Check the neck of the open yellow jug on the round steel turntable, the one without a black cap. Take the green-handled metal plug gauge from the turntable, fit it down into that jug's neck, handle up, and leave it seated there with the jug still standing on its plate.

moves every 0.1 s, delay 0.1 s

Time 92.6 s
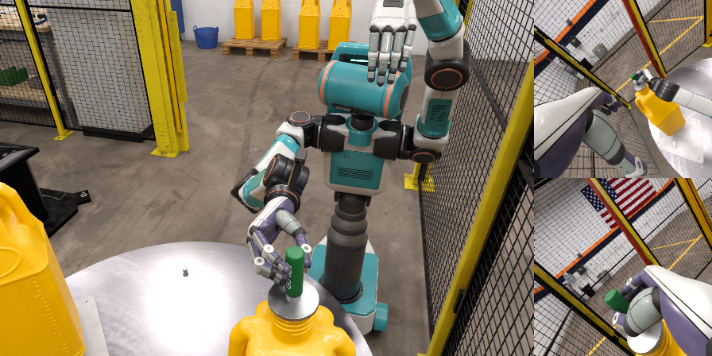C532 R508606358548517414413497451021t515530622i522566623m504566623r487566619l472564608e490652472 L551556435500600500527500596093t515510622i521397619m504395623r487394619l472399598e606570483

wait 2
R500500501t502523491i498488497m500491497r500497499
Rt500508498i499496499m500497499r500499500
Rt500499500i501500500m500501500r500501500
Ri501501500l500501500
Rm500501500r500501500l500502500
Rt500500499i500501500r500501500l500502500
Rt500497500i500503500m500503500r500503500l500504500
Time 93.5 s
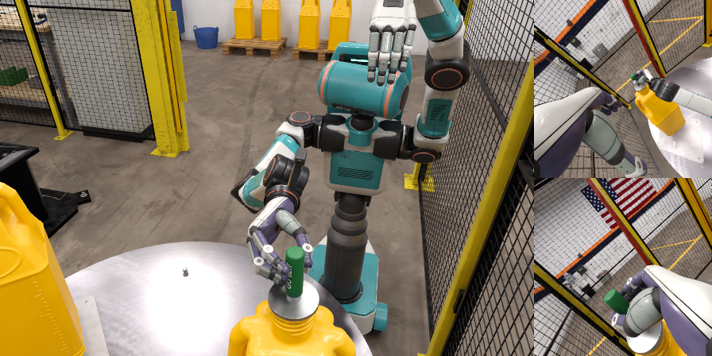C532 R508606358548517414413497451026t516528622i522568623m504568623r487567619l472565608e490652472 L551556435500600500528500596093t515510622i521397619m504395623r487394619l472399598e606570483

R500499501t500492500i500507500m500506500r500507500l501506500
Rt499489500i499510500m500509500r500510500l500513499
R500499500t499489500i499512500m500511500r500511500l500514499
R499499500t500489500i499512500m500511500r500511500l499514498
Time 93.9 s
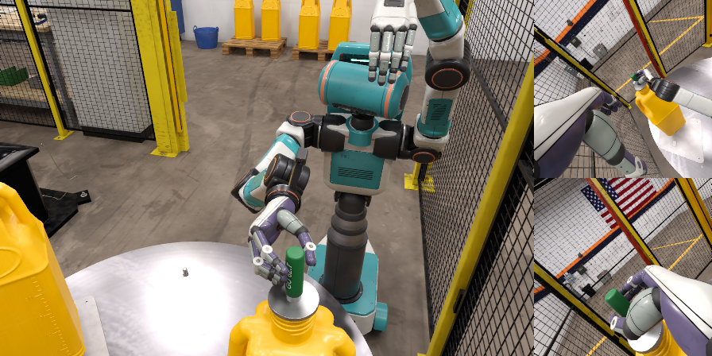C532 R509606358548517414413497451042t515520622i522577623m504576623r487576619l473575607e490652472 L551556435500600500527500596093t515510622i521397619m504395623r487394619l472399598e606570483

Rt500490500i500512500m500511500r500511500l500511497
Ri500507500m500506500l500507498
Rt500496500
Ri500499500
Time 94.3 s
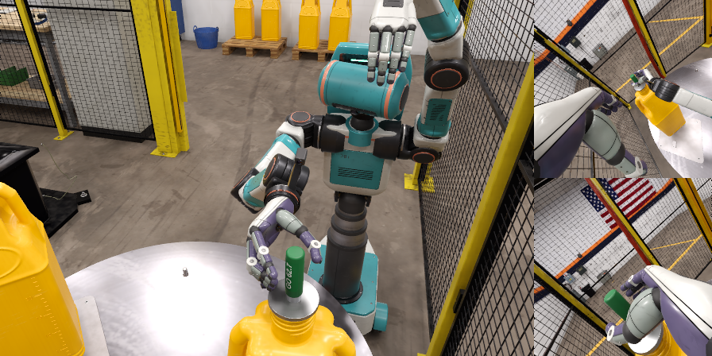C532 R508606358548517414413498451064t515509622i521589623m504587623r487587619l472588605e490652472 L551556435500600500528500596093t515510622i521397619m504395623r487394619l472399598e606570483

Ri500498500
hold
hold
R501499501
R499498504
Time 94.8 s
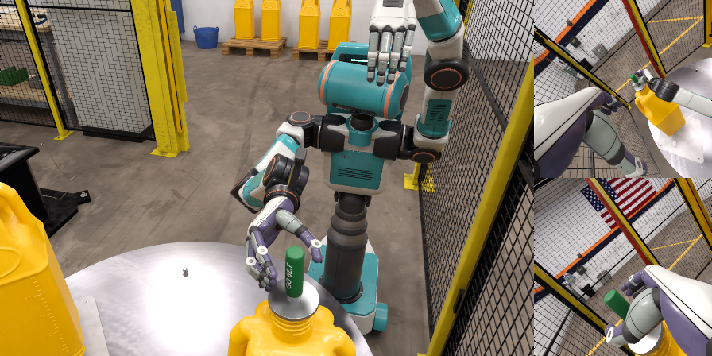C532 R508606358547517414413497451065t515508622i521588623m504587623r487588619l472589604e490652472 L551556435500600500528500596093t515510622i521397619m504395623r487394619l472399598e606570483

R496498509
R491497516
R487496523
R482495532
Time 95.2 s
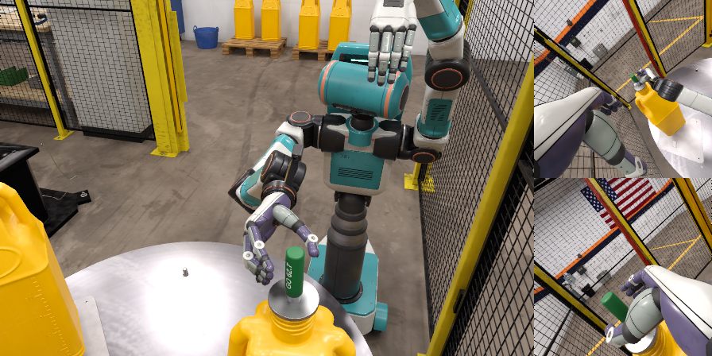C532 R505605363547517414413498451065t515508622i521588623m504587623r487588619l472589604e485654475 L551556435500600500528500596093t515510622i521397619m504395623r487394619l472399598e606570483

R478492539e471508519
R477492541e469506522
R477491540
R481493534
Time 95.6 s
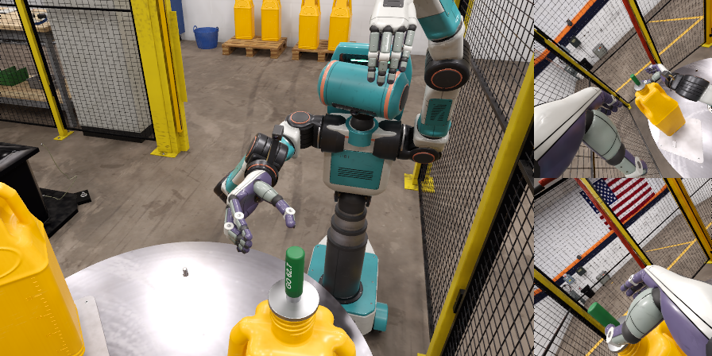C532 R496602380547517413412497452065t515508622i521588623m504587623r487588619l472589604e473658484 L551556435500600500527500596093t515510622i521397619m504395623r487394619l472399598e606570483

R485493527
R490495519
R494497512
hold
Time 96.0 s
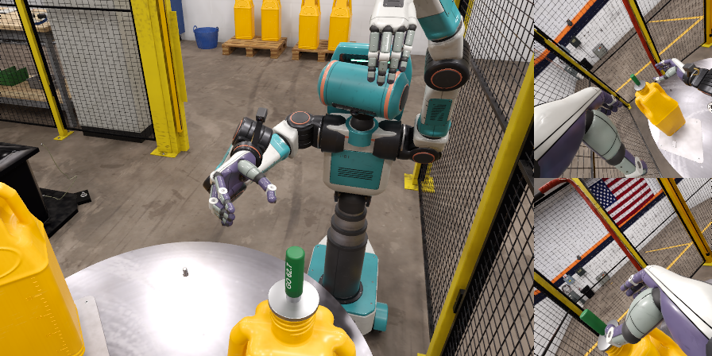C532 R491600390547517414413497452065t515508622i521588623m504587623r487588619l472589604e468658488 L551556435500600500527500596093t515510622i521397619m504395623r487394619l472399598e606570483

R499499502
hold
R500499501
hold
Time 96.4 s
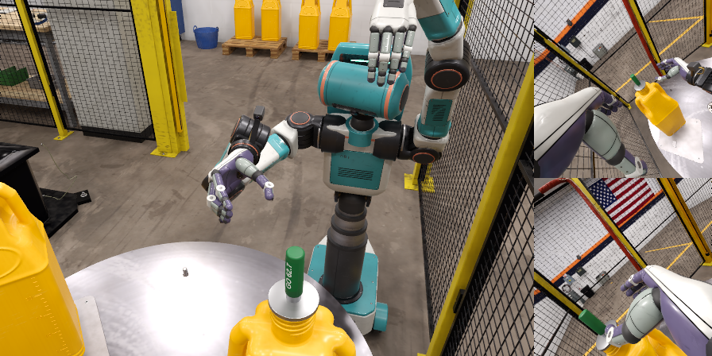C532 R490600391547517414413498451065t515508622i521588623m504587623r487588619l472589604e467659490 L551556435500600500528500596093t515510622i521397619m504395623r487394619l472399598e606570483

R501499500
R501499499
R501499499
hold
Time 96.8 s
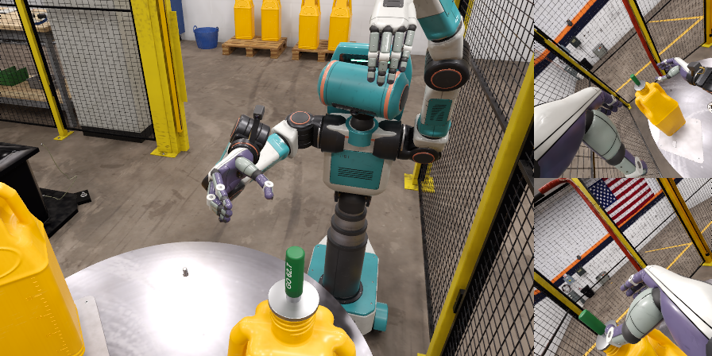C532 R490600391548517414413498451065t515508622i521588623m504587623r487588619l472589604e467658489 L551556435500600500527500596093t515510622i521397619m504395623r487394619l472399598e606570483

hold
hold
R499499502
hold
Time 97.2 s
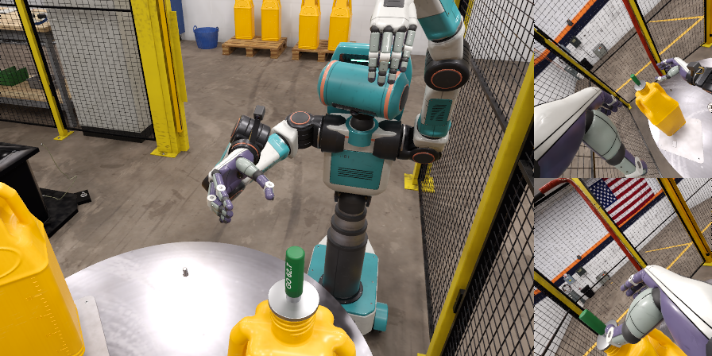C532 R490600391548517414413497451065t515508622i521588623m504587623r487588619l472589604e467659489 L551556435500600500527500596093t515510622i521397619m504395623r487394619l472399598e606570483

hold
hold
hold
hold
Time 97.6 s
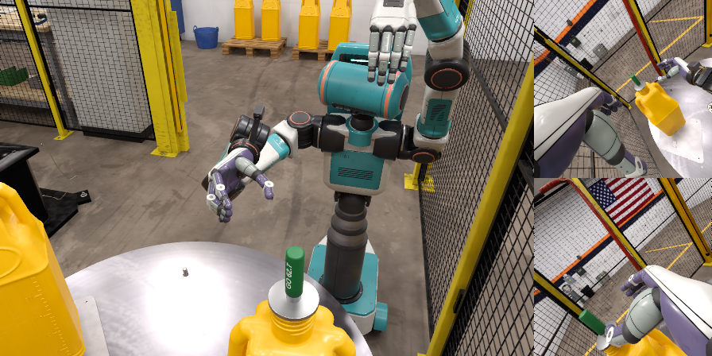C532 R490600391548517414413497451065t515508622i521588623m504587623r487588619l472589604e467659489 L551556435500600500527500596093t515510622i521397619m504395623r487394619l472399598e606570483

done
